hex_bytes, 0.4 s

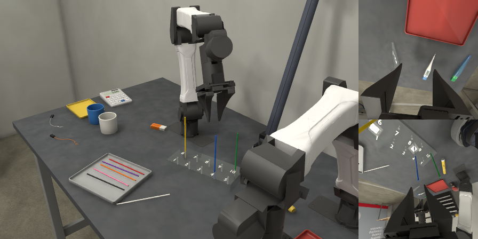R 88 457 867, 10 88 -47, 98 0 21, 28. L 169 547 449, 3 100 4, 62 2 -78, 75. Camera 655, -1 47 88, 100 2 0

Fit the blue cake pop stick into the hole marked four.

94A7F56697FD7CC803A1B800801800800800800000
